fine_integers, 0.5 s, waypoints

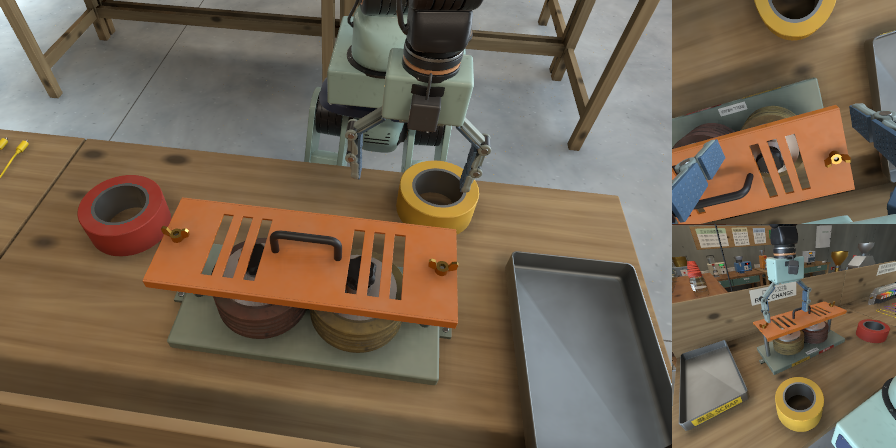R 427 66 251, 0 0 -100, 1 100 0, 138. Base. Camera 909 30 729, -63 -9 -77, -15 99 1
42720,6605,25089,-202,-31398,0,13797,0,0,0

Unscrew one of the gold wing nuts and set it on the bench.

45099,8117,27800,-12481,-28842,-106,9860,1,-3,0
